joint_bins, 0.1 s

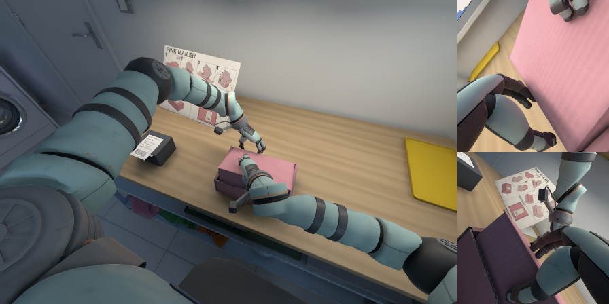R joints 60 14 -74 104 27 -80 90, 409 153 917, 28 21 -94, 75 57 35, 60, tips 14 3 105, 18 76 105, 3 75 105. L joints 92 43 -127 62 -15 52 63, 550 189 865, -1 0 -100, -4 100 0, 50, tips 12 -8 104, 18 -71 105, 3 -70 105. Torso joints 286. Base. Head 27 46. Camera 109 38 1410, 56 32 -77, 45 -89 -4

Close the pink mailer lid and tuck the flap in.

129 125 131 125 143 119 128 133 128 128 128 128 128 128 128 128 128 128 128 128 128 128 128 128 159 128 128 128 128 128 128 128 128 128 128 128 128 128 128 128
